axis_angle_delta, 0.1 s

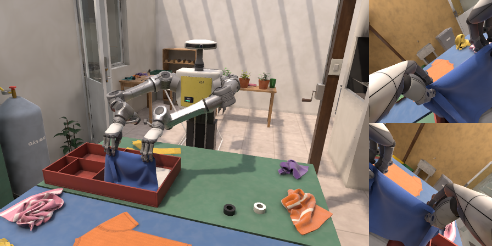R 817 -235 1015, 26 0 -97, 97 1 26, 4, tips 17 42 133, 27 61 136, 6 63 137, -11 57 132. L 817 -54 1015, 26 0 -97, -97 0 -26, 3, tips 18 -47 132, 24 -67 136, 7 -65 136, -12 -60 132. Base. Camera 1819 425 1595, -90 -27 -34, -29 96 2

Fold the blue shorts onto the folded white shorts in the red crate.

right position: -0.6 -0.1 -0.8; rotation: 0.09 0.98 0.19 0.1; gripper: 0.0; thumb: 0.4 3.1 -1.5; index: -0.5 -1.9 -0.9; middle: -0.1 -1.3 -0.6; ring: 0.0 -0.3 -0.1
left position: -0.6 -0.1 -0.9; rotation: -0.11 0.99 -0.09 0.1; gripper: 0.0; thumb: 0.3 -2.5 -1.3; index: -0.2 2.2 -0.9; middle: -0.1 1.2 -0.5; ring: 0.0 0.1 0.0
base: 0.0 0.0 0.0
